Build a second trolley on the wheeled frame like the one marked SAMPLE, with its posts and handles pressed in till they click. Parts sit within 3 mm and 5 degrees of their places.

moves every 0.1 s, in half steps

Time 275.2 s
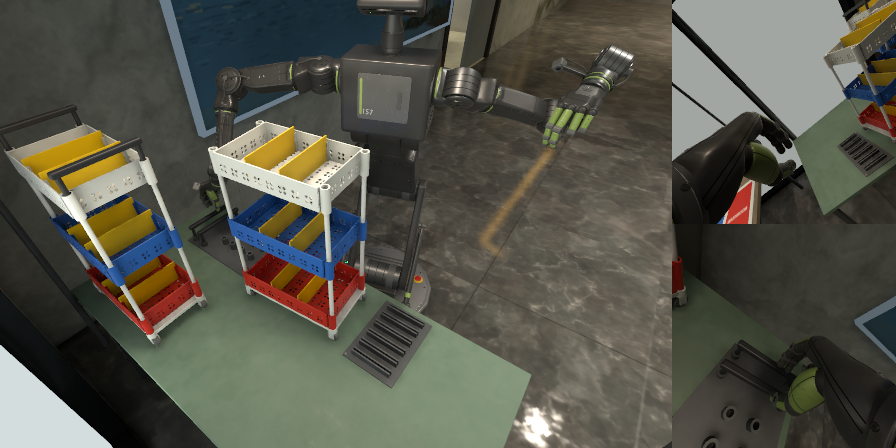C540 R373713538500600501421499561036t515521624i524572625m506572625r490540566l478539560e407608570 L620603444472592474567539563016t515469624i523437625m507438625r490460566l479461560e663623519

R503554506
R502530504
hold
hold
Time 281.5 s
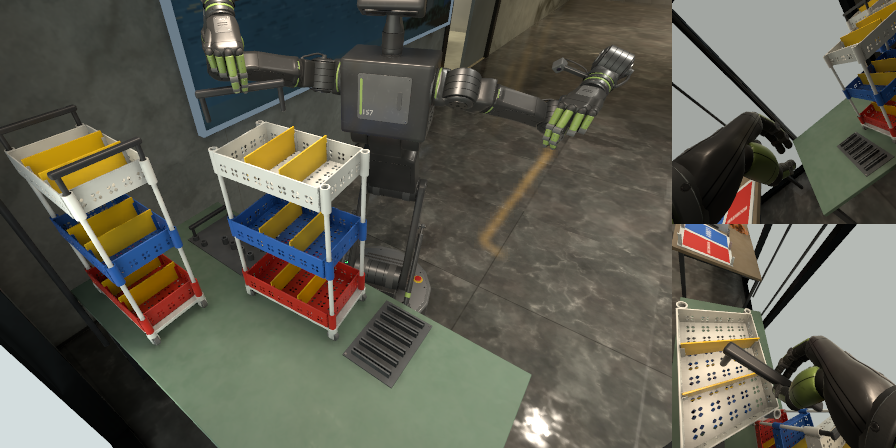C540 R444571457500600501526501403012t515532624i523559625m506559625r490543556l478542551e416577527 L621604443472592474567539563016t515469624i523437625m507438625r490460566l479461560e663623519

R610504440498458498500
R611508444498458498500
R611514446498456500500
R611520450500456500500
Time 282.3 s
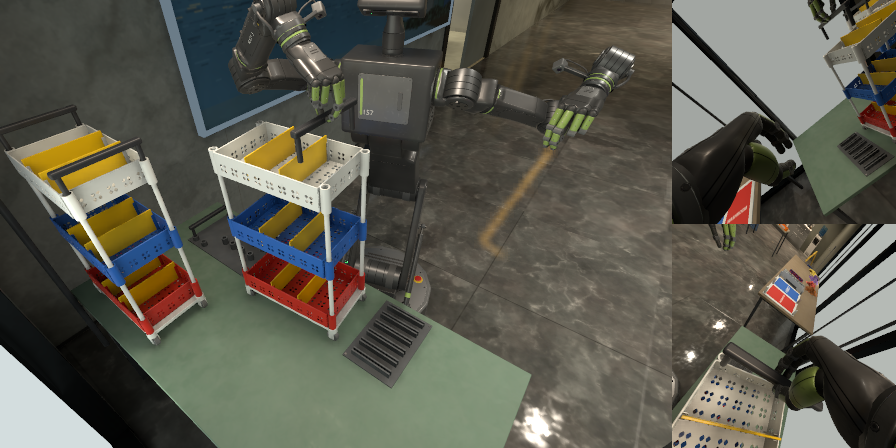C540 R492580434500600500578500438012t515532624i523559625m506559625r490543556l478542551e441577497 L621604443472592474567539563016t515469624i523437625m507438625r490460566l479461560e663623519

R550534482498480498500
R523534493500490498500
R504522502500496500500
R498508504
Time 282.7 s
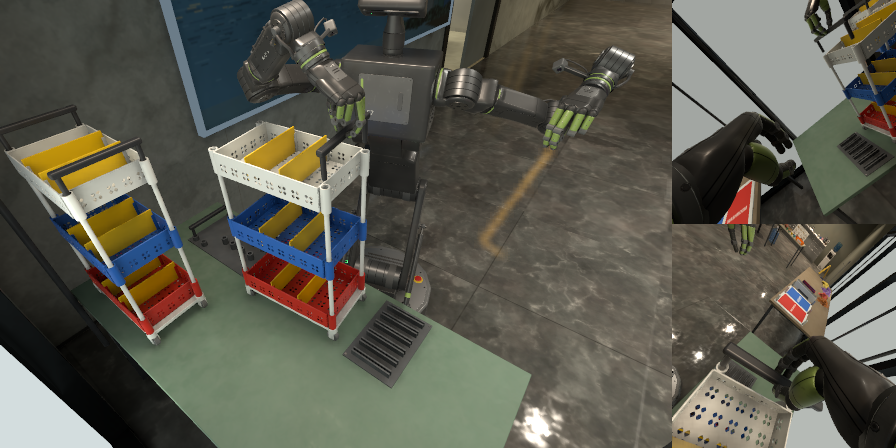C540 R500587431500600500584500446012t515531624i523559625m506559625r490543556l478542551e445581493 L621604443472592474567539563016t515469624i523437625m507438625r490460566l479461560e663623519

R498500504
hold
hold
hold
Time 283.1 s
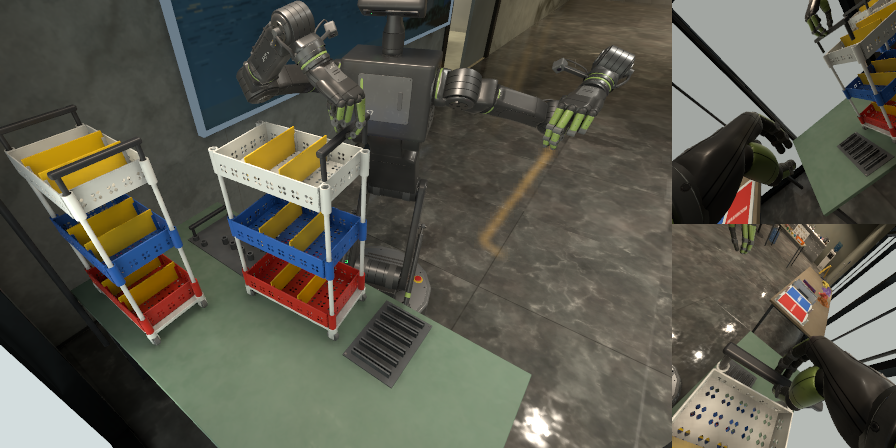C540 R500587431500600500584500446012t515531624i523559625m506559625r490543556l478542551e445581493 L621604443472592474567539563016t515469624i523437625m507438625r490460566l479461560e663623519

hold
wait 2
R497496506
hold
hold
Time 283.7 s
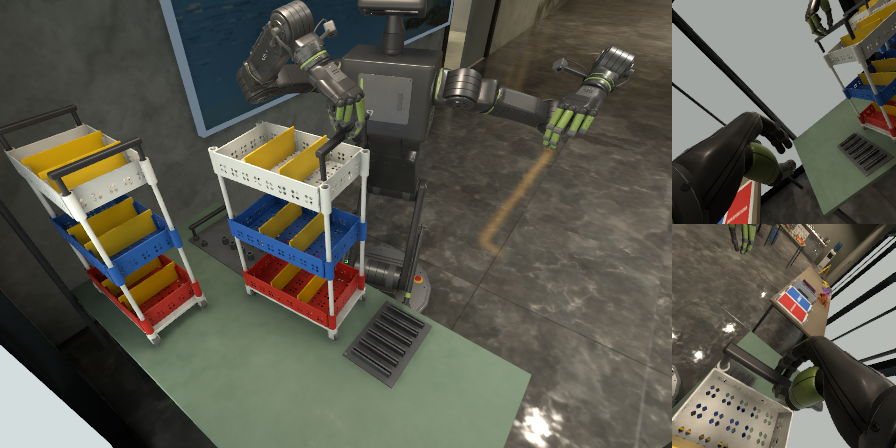C540 R499587431500600500584500446012t515531624i523559625m506559625r490543556l478542551e444581493 L621604443472592474567539563016t515469624i523437625m507438625r490460566l479461560e663623519

R498498504
hold
R498500504
R500506502498500502500
R502510500496500504500
R504512500496500504500
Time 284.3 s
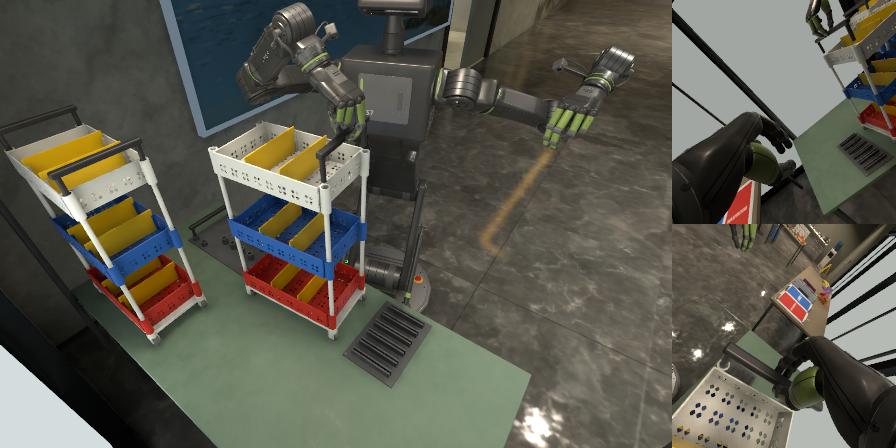C540 R500588431499600499584501446012t515531624i523559625m506559625r490543556l478542551e444582493 L621604443472592474567539563016t515469624i523437625m507438625r490460566l479461560e663623519

R504510502
R502508504498500502500
R498508504
R496514502500500500500
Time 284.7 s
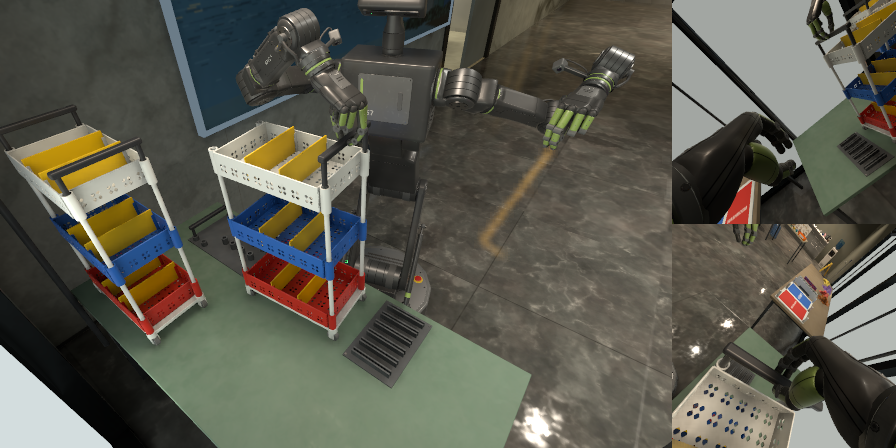C540 R500591431497600498584502446012t515531624i523559625m506559625r490543556l478542551e444583493 L621604443472592474567539563016t515469624i523437625m507438625r490460566l479461560e663623519

R496514502
R498506504
hold
hold
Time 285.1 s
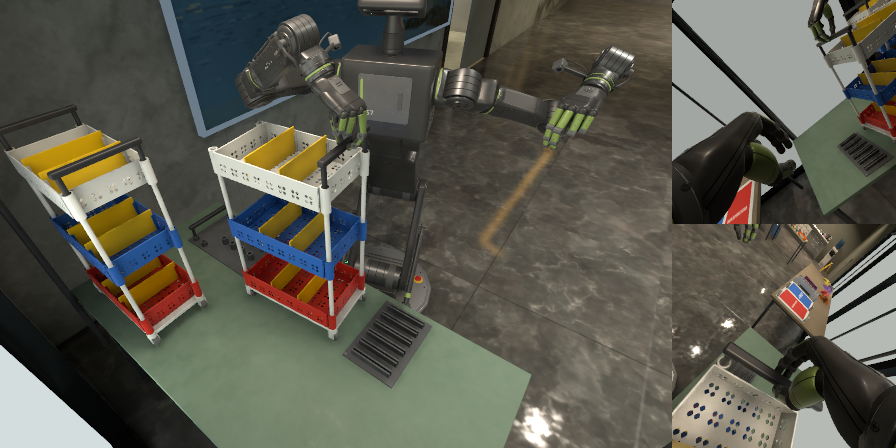C540 R500593431497600498584502446012t515531624i523558625m506559625r490543556l478542551e443584493 L621604443472592474567539563016t515469624i523437625m507438625r490460566l479461560e663623519

hold
R498508502t504532486i497483492m500484492
R498518502t507547473i495474487m499476486
R498524502t508551467i495472485m498474484
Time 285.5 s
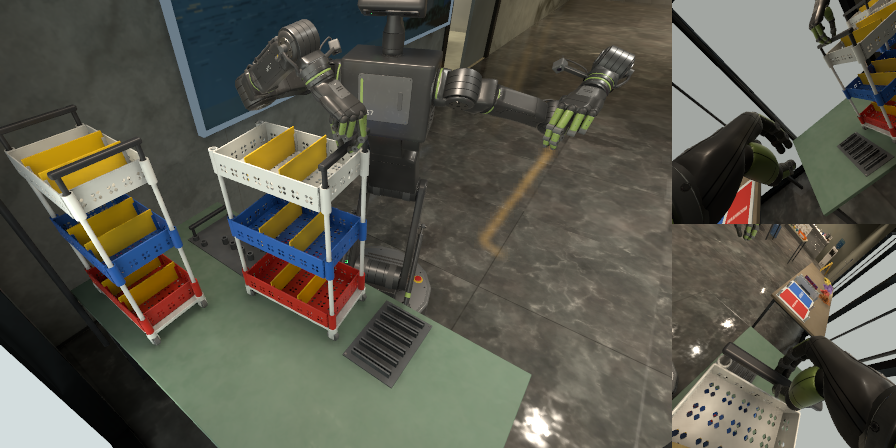C540 R500596430497600498584501446011t515532624i524558625m507558625r490543556l478542551e442586493 L621604443472592474567539563016t515469624i523437625m507438625r490460566l479461560e663623519

R498522502t508552465i494471484m496473484
R498530502i494471484m497473483
R496536500i494470484
R496536498t510552464i494472485
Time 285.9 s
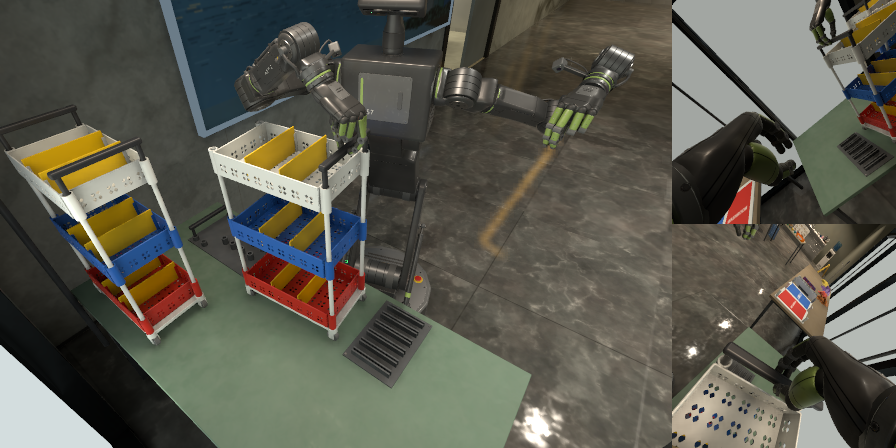C540 R500596431498600496584500446011t514532624i524558625m507558624r490543556l478542551e442587494 L621604444471592474567539563016t515469624i523437625m507438625r490460566l479461560e663623519

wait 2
R498530498t504531487i497485494m498485493
R498522498t499500500i499500500m500499500
R496514498t500498500i500502500m500502500
R496508498t500497500i500505500m501504500
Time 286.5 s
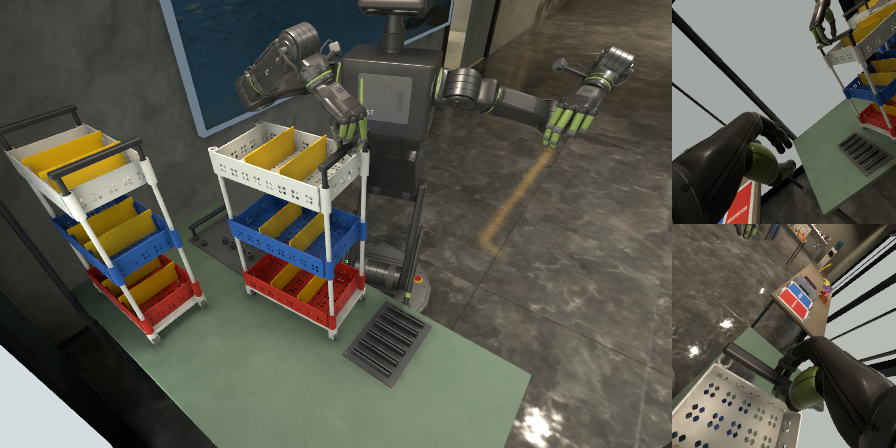C540 R500597430497600498584501446015t514529624i524559625m507559625r490543556l478542551e442587493 L621604444471592474567539563016t515469624i523437625m507438625r490460566l479461560e663623519

R496492500t501492499i500511500m500511500r500499502l500499501
R498478504t501489500i500514500m500513500r500497503l501498505
R499456506t501492500i500509500m500510500r500498506l500499503
R497440508500502500500t500497501l501499506e514456502
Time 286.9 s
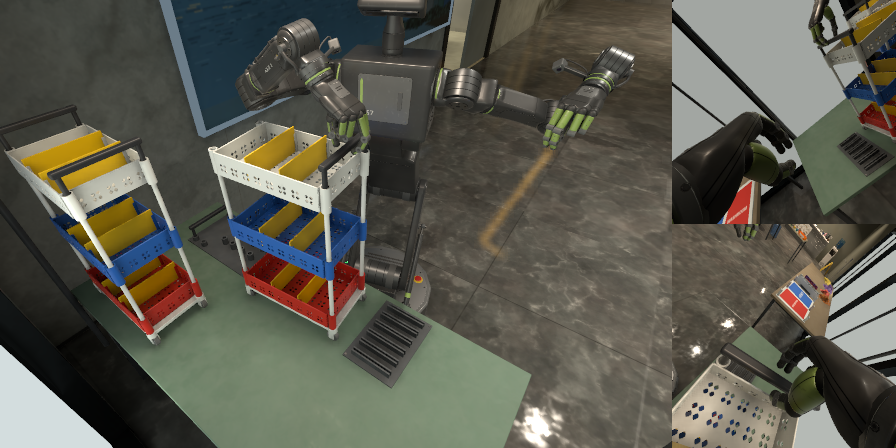C540 R500593430497600498584502446037t515520624i524572625m507572625r490540559l478540554e443585493 L621604443472592474567539563016t515469624i523437625m507438625r490460566l479461560e663623519

R482428524500514500500t500501501m499501501r500500503l500499504
R461430545500526500500r500500502
R435446567498538500500r500500502l500499502
R417468583498544500500r500500502
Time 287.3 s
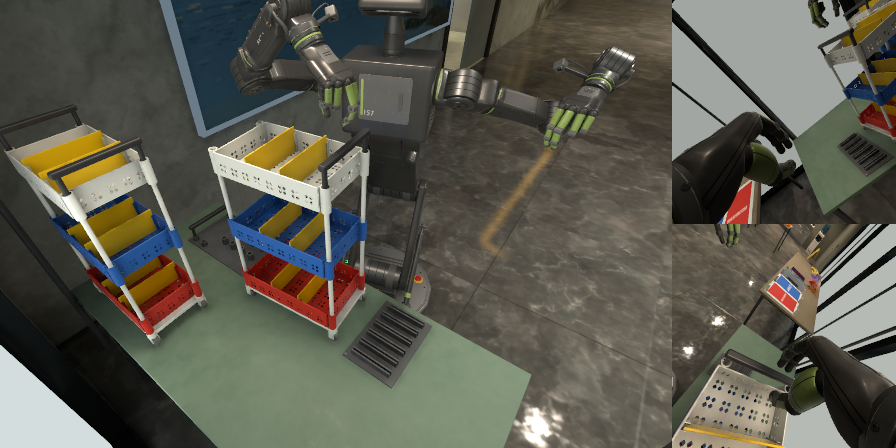C540 R493580438496600499574502432037t515521625i524572625m506573626r490540563l478539558e438577500 L621604443471592474567539563016t515469624i523437625m507438625r490460566l479461560e663623519

R407486593500546498500r500500502l501500501
R409496592500546498500r500500502
R411506588500546500500e431506590
R411512588502546500500
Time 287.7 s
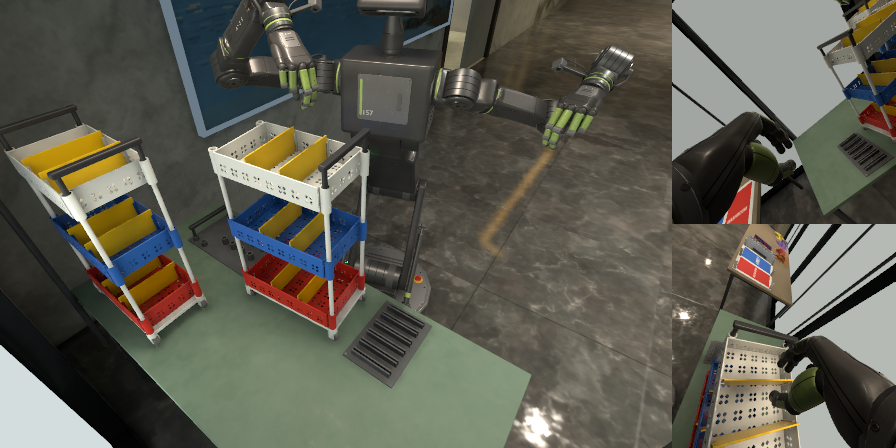C540 R473579457497600498546500411037t515521625i524572625m506573626r490540565l479539559e420578518 L620604443472592474567539563016t515469624i523437625m507438625r490460566l479461560e663623519

R411518588502544500500
R411524588500544500500
R411530586500546500500
R411536584502546500500
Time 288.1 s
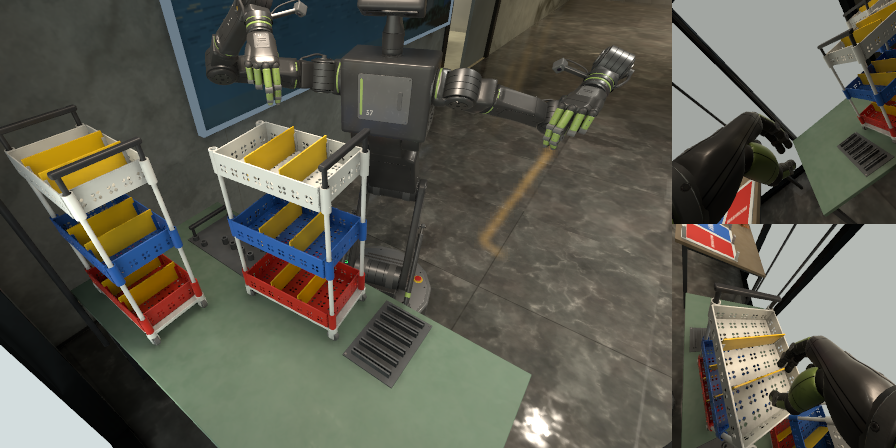C540 R454584475497600500514500401037t515521625i524572625m506573626r490540566l479539559e409584539 L621604443471592474567539563016t515469624i523437625m507438625r490460566l479461560e663623519

R410542580502546500500
R412546578500546500500
R414552576500546500500
R418556575500544500500
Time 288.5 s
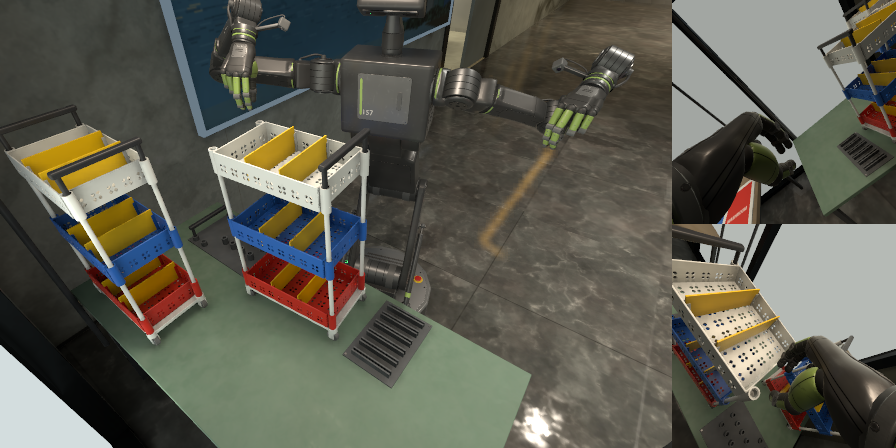C540 R435594492497600501479500402037t515521625i524572625m506573626r490540566l479539559e406592564 L621604444471592474567539563016t515469624i523437625m507438625r490460566l479461560e663623519

R419560571500544500500
R419564569500546500500
R421570567500546500500
R423572565500546500500e546514606
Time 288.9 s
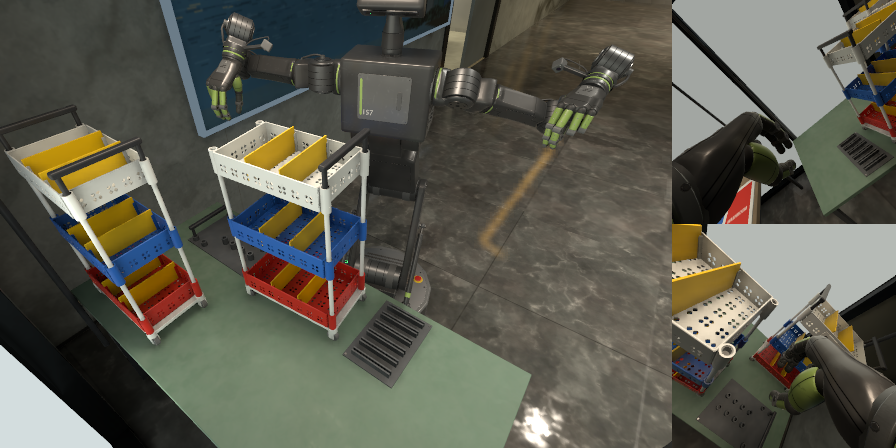C540 R418608507498600501448500415037t515521625i524572625m506573626r490540566l479539559e412597591 L621604444471592474567539563016t515469624i523437625m507438625r490460566l479461560e663623519

R424576563500546500500e548512589
R426580558500546500500
R428586556500546500500
R429588552500546500500
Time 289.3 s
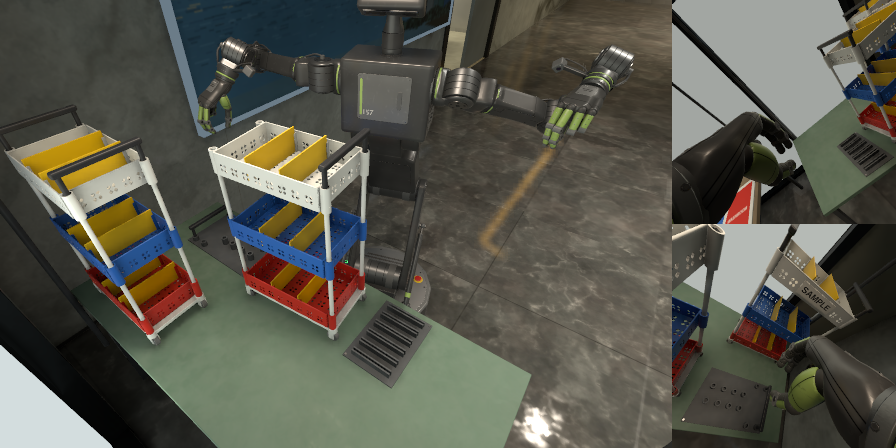C540 R402626520499600502422500437037t515521625i524572625m506573626r490540566l479539559e423598609 L621603444472592474567539563016t515469624i523437625m507438625r490460566l479461560e663623519

R431590550500546500500e528496533
R433594548500546502500e518496522
R436598543500546502500e507494509
R438600541500546500500e496498496
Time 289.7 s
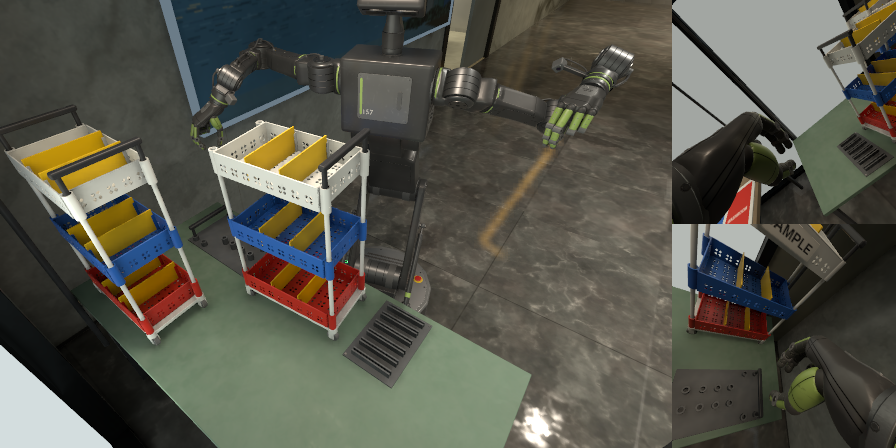C540 R388646531499600502406500467037t515521625i524572625m506573626r490540566l479539559e427597613 L621604444472592474567539563016t515469624i523437625m507438625r490460566l479461560e663623519

R442602538500546500500e484502482
R444604536500546500500e477504476
R447608532500546500500
R451610529500546500500
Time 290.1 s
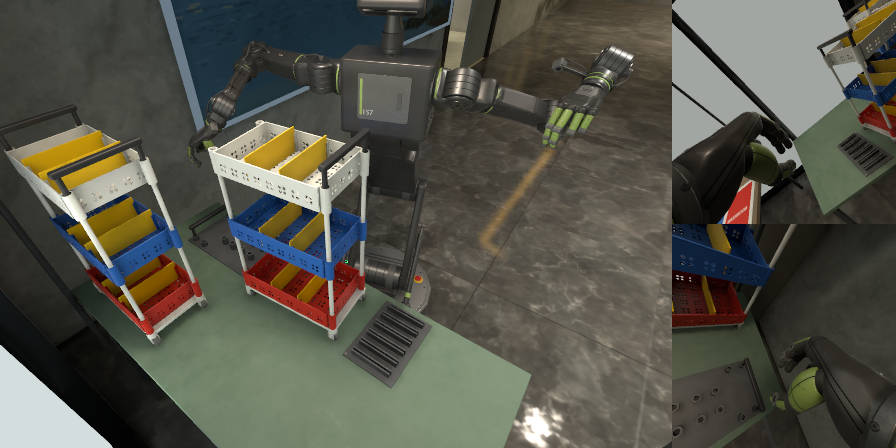C540 R376669540500600502400500501037t515521625i524572625m506573626r490540566l479539559e422598608 L621604444472592474567539563016t515469624i523437625m507438625r490460566l479461560e663623519

R454612525500546502500
R456612523500546502500
R460614520500546500500
R466614518500546500500
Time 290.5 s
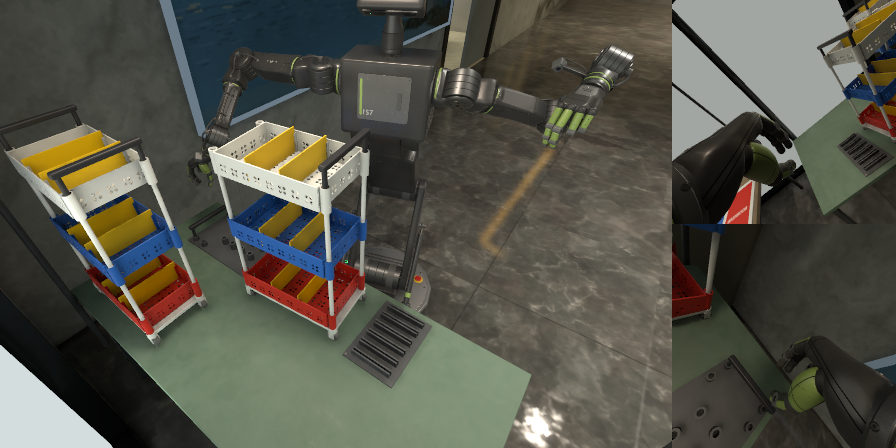C540 R367693545501600502406500534037t515521625i524572625m506573626r490540566l479539559e413600593 L621603444472592474567539563016t515469624i523437625m507438625r490460566l479461560e663623519

R473610513500544500500
R479602508498540502500
R488584503500530502500
R496564502500518500500
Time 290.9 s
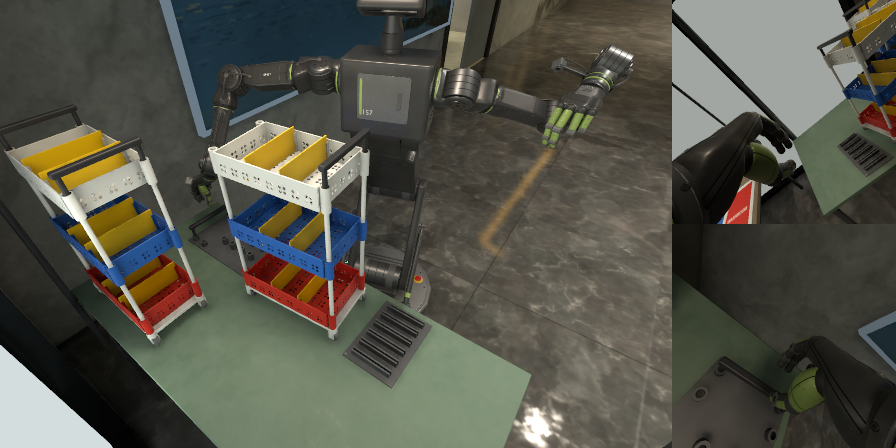C540 R362715547501600502419499559037t515521625i524572625m506573626r490540566l479539559e407608573 L620604444472592474567539563016t515469624i523437625m507438625r490460566l479461560e663623519

R500534500500508500500
R500510500
hold
R502498500
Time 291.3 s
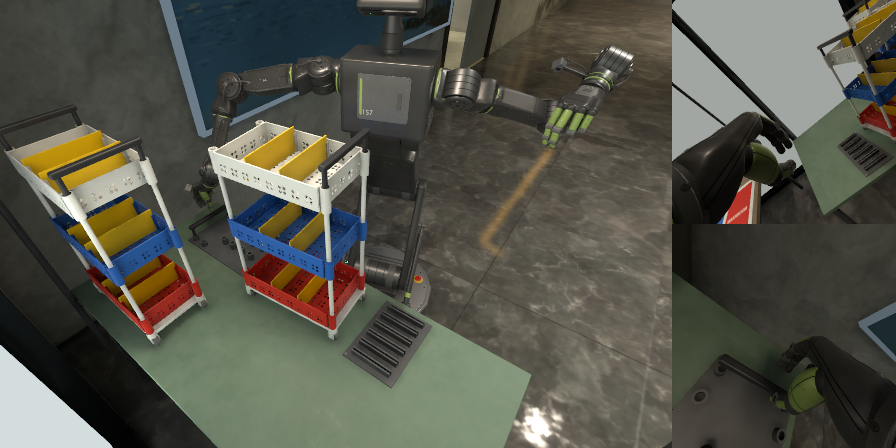C540 R362720547501600502421499562037t515521625i524572625m506573626r490540566l479539559e407611568 L620604444472592474567539563016t515469624i523437625m507438625r490460566l479461560e663623519

R502502500
R502522502
R502542502
R502548500500502502500
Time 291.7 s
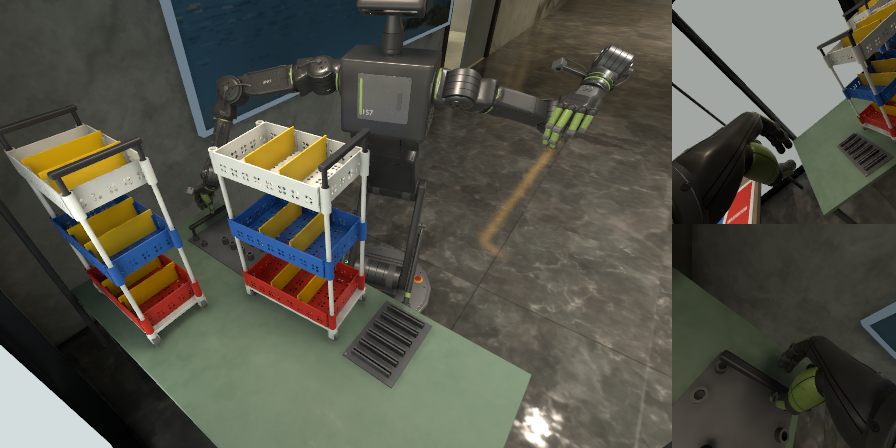C540 R362725548501600502421499562037t515521625i524572625m506573626r490540566l479539559e407614565 L621604444472592474567539563016t515469624i523437625m507438625r490460566l479461560e663623519

R502540500
R502522500
R500506500
hold
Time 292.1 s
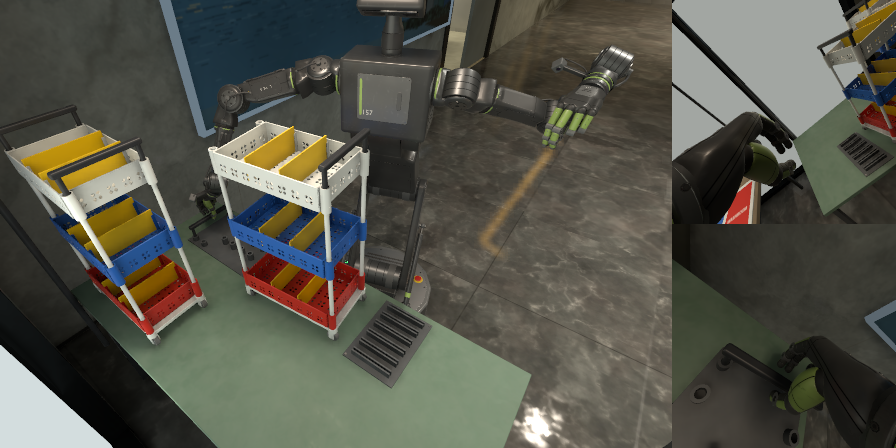C540 R362731548500600502422499562037t515521625i524572625m506573626r490540566l479539559e408618562 L620604444472592474567539563016t515469624i523437625m507438625r490460566l479461560e663623519

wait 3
R502498500
R504500498
hold
hold
